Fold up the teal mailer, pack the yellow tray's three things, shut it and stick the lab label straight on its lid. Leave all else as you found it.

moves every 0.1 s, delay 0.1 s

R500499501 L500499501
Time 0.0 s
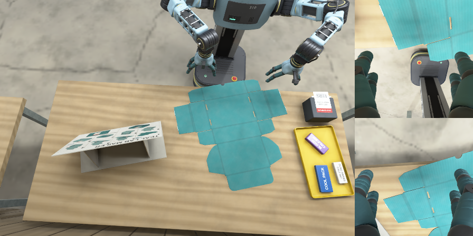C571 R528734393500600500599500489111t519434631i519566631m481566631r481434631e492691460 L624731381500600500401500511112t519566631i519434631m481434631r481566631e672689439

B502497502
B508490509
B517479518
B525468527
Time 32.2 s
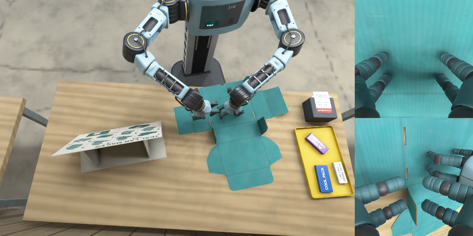C571 R534748343541591507589459518020t518482609i519518609m481518609r481482609e456681386 L566767349501600500598500519070t519543630i519457629m481457629r481543630e619693401

R466524561500499507500 Lm500501501
R470528559500499507500
R475531552500499506500
R479534544500499506500
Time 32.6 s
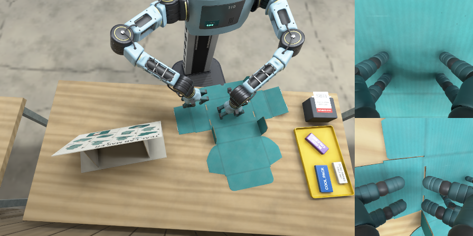C571 R523755361534594506592465519020t518482609i519518609m481518609r481482609e443682396 L566767349500600500598500519070t519543630i519457629m481457629r481543630e619693401

R484536534500500505500 Lr500502500
R488536525500500505500
R492531515e498514501 Lt500497500
R495526508e500515499
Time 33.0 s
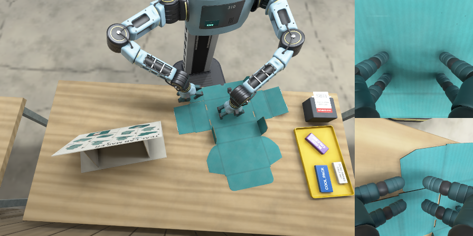C571 R517766371530595505593470519020t518482609i519518609m481518609r481482609e438686400 L566767349500600500598500519070t519543629i519457629m481457630r481544629e619693401

R498519503e500513499 Le498501500
R499514501e500510499
R500508500 Lm500502500
hold
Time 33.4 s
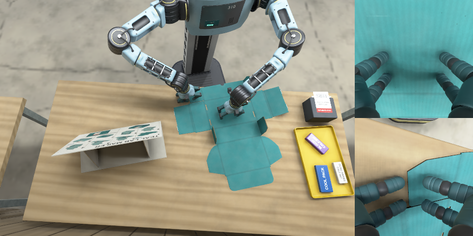C571 R516772373529596506594471519020t518482609i519518609m481518609r481482609e437690400 L566767349500600500598500519070t519543629i519457629m481457630r481544629e619692401

Li500497501r500501500
Rt500499501
hold
Rt500499502
R502501500r500498502
R505501501
R508500501t500498502
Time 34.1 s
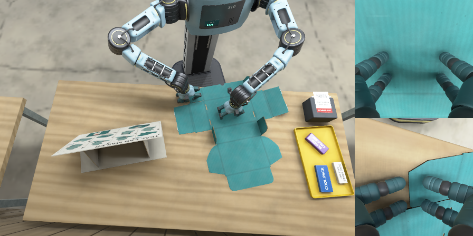C571 R516772373528596506594471519019t518483608i519518609m481518609r481483608e437690400 L566767349500600500598500519070t519543629i519457629m481457629r481544629e619692401

R510500502 Lr500501500
R510500502t500498502 Lr500501500
R508497502 Lr500500499
R506494501 Lr500499500
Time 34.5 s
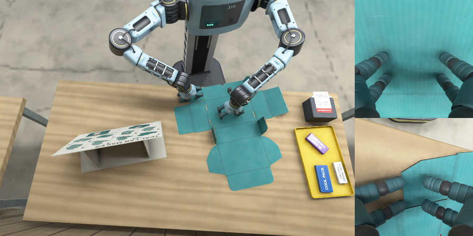C571 R519772373528596505594471519020t518481609i519518609m481518609r481481609e439690399 L566767349500600500598500519070t519543629i519457629m481457629r481544629e619692401

R506488501r500500501 Lr500499500
R506483501t500501500
R508477502t500503499r500502499
R511474502t500504498r500503498
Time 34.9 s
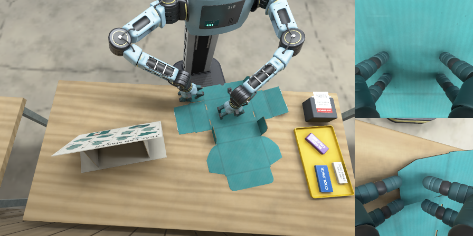C571 R519768373528596506594471519023t518479611i519518609m481518609r481479611e439689399 L566767349500600500598500519070t519543629i519457630m481457629r481543629e619692401

R516472503501500498500r500504498 Li500496500
R520472504501500495500t500505497r500505497
R527472505501500492500t501505497 Lt500496501m500501500r500500501
R532474506502500489500t501505497r500505498
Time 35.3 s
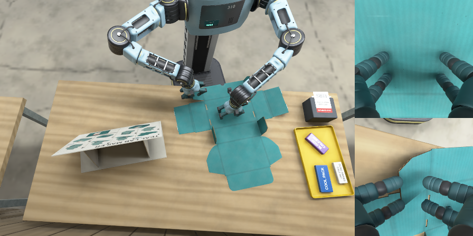C571 R523760374530595506593469519022t519480610i519518609m481518609r481480609e439687399 L566767349500600500598500519070t518544629i519458629m481457629r481543629e619692401

R539479507502500488500t500504499e509495491
R543485508503500487500e512497488
R545493509503500487500t500501502r500500502e515499485
R545500509502500488500t500499502e518502483
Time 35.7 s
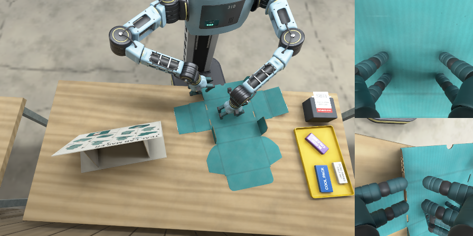C571 R534753376541591508589458518016t519486606i519518609m481518609r481486607e441686397 L566767349500600500598500519070t518543630i519457629m481457629r481542630e618692401

R543509508t500498503r500497503 Lm500502500
R540517508501500495500t500496503r500496503
R533526507 Lt500497500r500501500
R525532505t500495503r500496502
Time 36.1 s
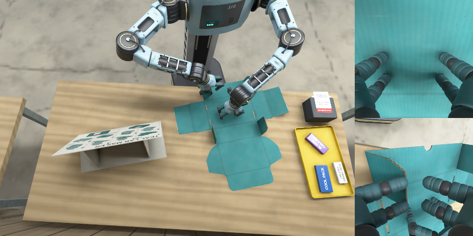C571 R547755379548587510586451517017t519484609i519518609m481518609r481484609e448686391 L566767349501600500598499519070t518543630i519456629m481457629r481542630e618692401

R518533504r500498500
R512533503t499498501e515512490 Li500497501r500502500
R507529502r500500499e511511493 L500509501
R503521501t499505500i500495500m500495500r500505500e506507496
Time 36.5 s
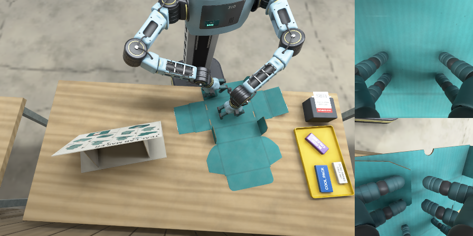C571 R552765380549587510585450517020t519481610i519518609m481518609r481482609e455690386 L566767349500600500598500519070t518543629i519457629m481457629r481542629e618692401

R499499500t500506499r500505500e498498501 Lm500502500
R497475500t500505499i500495500r500505500e492489505
R496453499t501505500i500495500m500495500r500505500e486480509 Li500497501r500502500
R492440500t500502498i500497498m500497498r500503498e482476513 Lt501497500
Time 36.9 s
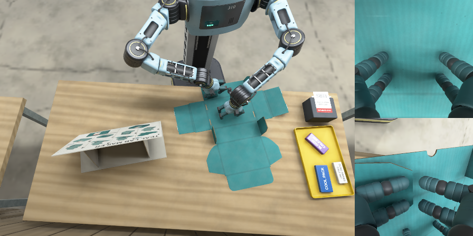C571 R552766380549587510585450517010t518487609i519514609m481514609r481486609e455690385 L566767349500600500598500519070t518543629i519457629m481457629r481542629e619692401

R486445506502499501500t500507495i500490493m500490493r500510493
R479456514505499503500t500510491i500484487m500484487r500516487 Lm500501501
R474471524509499505500t500509494i500487490m500487490r500513490 Lt500498501
R471483532511499505500t500497505i500504505m500504505r500496505 Lr500502501
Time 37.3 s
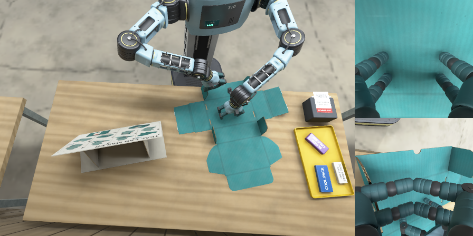C571 R548748382548587512586451516000t519494604i519505604m481505604r481495604e450684390 L566767349500600500598500519070t519543629i519457629m481458629r481543629e619692401

R473494538512500505500t500496505 Li500497501
R476504542513500504500
R482512535512500503500 Lm500499500
R488519525511499503500e494507504
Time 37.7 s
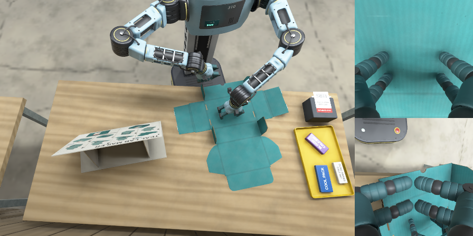C571 R540746393544587522588453510002t519490609i519509609m481509609r481491609e443684395 L566767349500600500598500519070t519543630i519457630m481458630r481544630e619692401

R494525513508499502500e501507498 Lt500498500
R498530506507499502500 Li500497500
R500530501505500501500 Lr500501500
R500525499 Lm500498500
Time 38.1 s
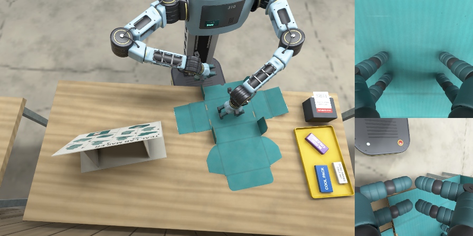C571 R537753398542586529589454507002t519490609i519509609m481509609r481491609e442687396 L566767349500600500598500519070t519543629i519457630m481458629r481543630e619692401

R500517499
hold
Lr500501500
Lm500498500
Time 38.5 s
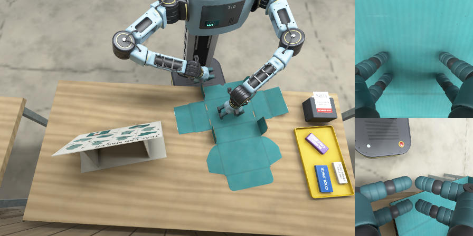C571 R537759398542585531589454506002t519490609i519509609m481509609r481491609e443689394 L566767349500600500598500519070t519543629i519457629m481458629r481543629e619692401

hold
Lt499499500m500497500
R501500499
R503502495
R506502489
R507497486 Lt500499501
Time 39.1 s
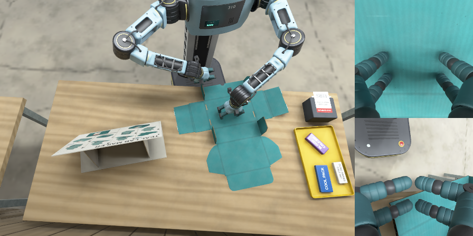C571 R538759397542585531589454506002t519490609i519509609m481509609r481491609e443689394 L566768349500600500598500519069t518542629i519457629m481458629r481543629e619692401

R506490485499500500500
R505483483498500500500 Lt500500501
R505479478497500500500
R506478472497500499500
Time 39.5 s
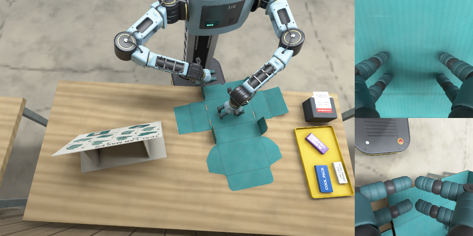C571 R539757393542586530589455506002t519490609i519509609m481509609r481490609e445689393 L566767349500600500598500519069t518542629i519457629m481457629r481544629e618692401

R507478466496500499500e507490495 Li500497501m500497501
R508482461496500499500e511491492
R509486457496500499500e514493490
R509493454496500499500e515496489 Lr500499500
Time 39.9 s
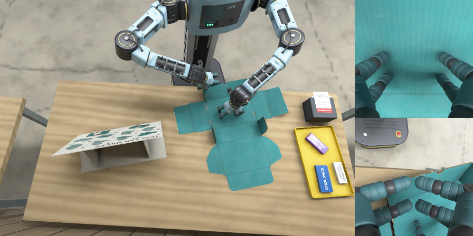C571 R541750383542586527589454507002t519490609i519509609m481509609r481490609e447686391 L566767349500600500598500519069t518542629i519457629m481457630r481544629e618692401

R509499454496500499500
R509505455495499499500 Lt501501500m500496500
R508511459
R507514468497500499500
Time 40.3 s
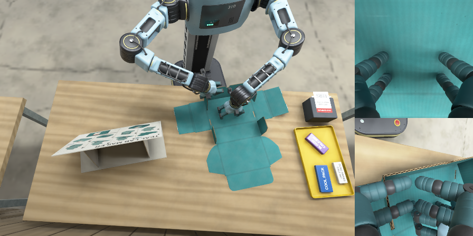C571 R544749369543587523588454510002t519490609i519509609m481509609r481491608e452685388 L566767349500600500598500519069t518542629i519457630m481457630r481544629e618692401

R504515478498500499500 L502507501
R502512488 L508497503i500497500
Rr500498502 L516485505m500498500r500499500
L525468508t500502501
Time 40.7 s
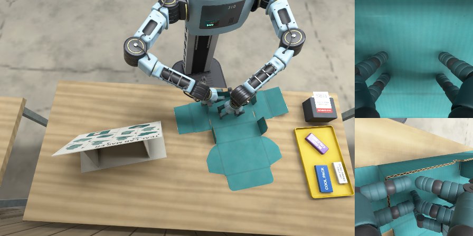C571 R545753362543587522588454511002t519491608i519509609m481509609r481492607e456688385 L567767349500600500598500519071t519542629i519455630m481454630r481543629e619692401

Rr500496503 L531452511t500501500i500501500m500502500
Rr500496504 L533444521i500502500m500503500e540468517
Rr500495504 L531444532t500499500e542465522
L520456547i500502500
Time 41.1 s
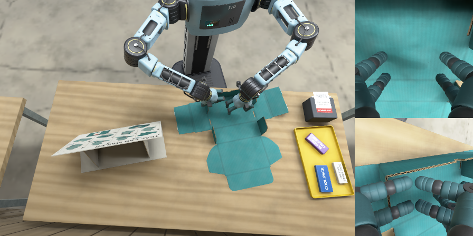C571 R545753362543588521588454511002t519491608i519509609m481509609r481492607e456688385 L576754353500600499598500519072t519544629i519455630m481456630r481543629e629685404

Rr500495504 L507471557
Rr500495504 L495488557
Rt500499501r500494505 L488502549
Rt500499502 L482522533
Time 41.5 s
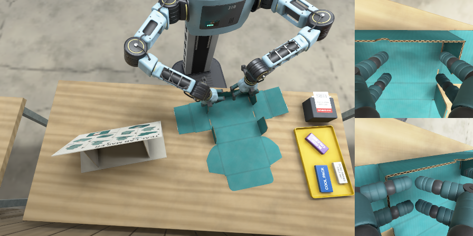C571 R545753362543588521588454511002t519491609i519509609m481509609r481492607e456688385 L578745369500600498598500519070t519543630i519457630m481457630r481543629e640677411

Rr500494505 L479540518e487515489
Rr500494505 L478553505e480523484
Rr500494505 L480557498e476526483
L484552494e479525486
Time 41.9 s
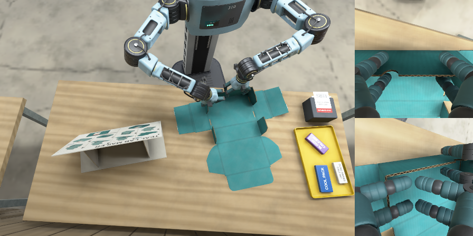C571 R545752362543588521588454511002t519490610i519509609m481509609r481491608e456688385 L572757374500600500598500519070t519543630i519457630m481457630r481543629e638680409

R501504500500500499500r500494505 L488544493
R502494495499500499500 L492529495
R503484487497500498500e503493499
R505479476495500498500t500500499r500495504
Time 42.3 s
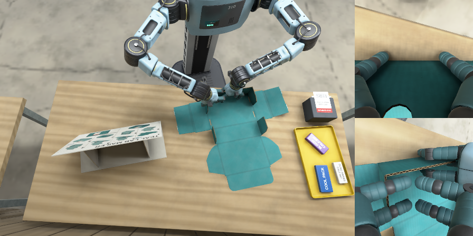C571 R545752361543588520588455512003t519490610i519509609m481509609r481488611e456687385 L568768373500600499598500519070t519543630i519457630m481459629r481544629e632687405

R507480465493500497500r500499500 Lm500497501
R509484453491500498500r500504497 L501510499m500496501r500497501
R511489444489500498500r500505496 Lt499500499m500495501r500496501
R513492437488500498500e528501488
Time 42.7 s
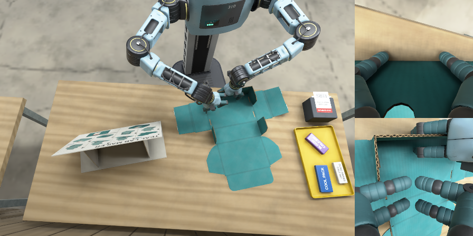C571 R548746351545588514587453515003t519490609i519509609m481509609r481488612e459685384 L568768373500600498598500519070t519543630i519457630m481460628r481546628e632687405

R513495434488500497500e534502486 Lm500494502r500495502
R513496432487500497500
R513497431487501497500 Lt500501500i500501499m500493502r500494502
R513498432487501498500 Lm500492502r500493502
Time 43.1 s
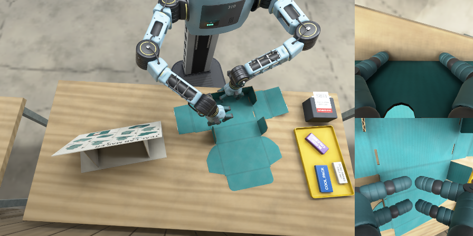C571 R552744331547588504586453521003t519490609i519509609m481509609r481490609e468686380 L568768373500600498598500519070t518543629i519457630m481460629r481546629e632687405

R513500434486501498500 Lr500493502
R512506436485501498500 Lm500491502
R511513440485501497500 Lt501500500i500499500r500492502
R508524454486501497500 Lm500490501
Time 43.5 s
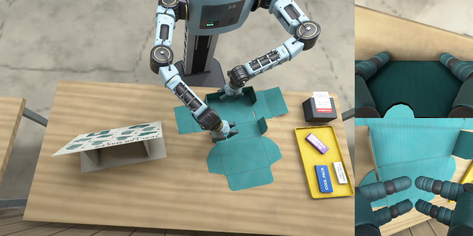C571 R556744311550586492585454527003t519490609i519509609m481509609r481490609e482690377 L568768373500600498598500519069t518543629i519458629m481460629r481545629e632687405

R505533470488501498500e521520500 Lt501500501r500492502
R502539484491501499500e508518501 Lm500489501
R500539493e502517502 Lr500491502
R500530497496500499500e499513501 Li500499501m500489501r500491501
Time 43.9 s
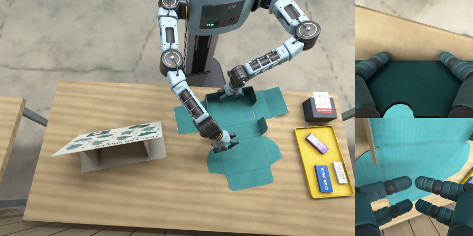C571 R558753302552584482584455532003t519490609i519509609m481509609r481490609e492696377 L568768373501600498598500519070t519543630i519457629m481459629r481544630e632687405

hold
Lt499500500m500488501
R499504499 Lt499500499m500488500
hold
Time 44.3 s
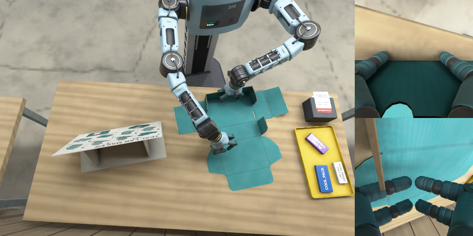C571 R558758301552583480583456533003t519490609i519509609m481509609r481490609e491700377 L568767373500600498598500519071t519543630i519456630m481459630r481544630e632687405

Li500501500m500488500r500491500
Lm500488500
Lm500487500
hold
R499502498 Li500501500r500491501
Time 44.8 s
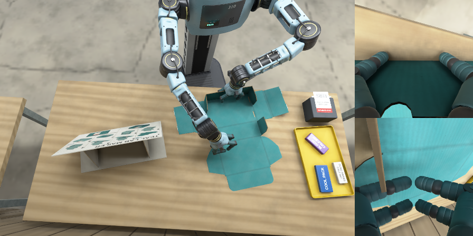C571 R558759301552583480583456533003t519490609i519509609m481509609r481490609e491700377 L568768373500600498598500519070t518543629i519456630m481458629r481544629e632687405

Lm500487500
hold
Lr500490501
Lm500486500
Lt501501501
hold
R498501501
R497502506 Li500501499
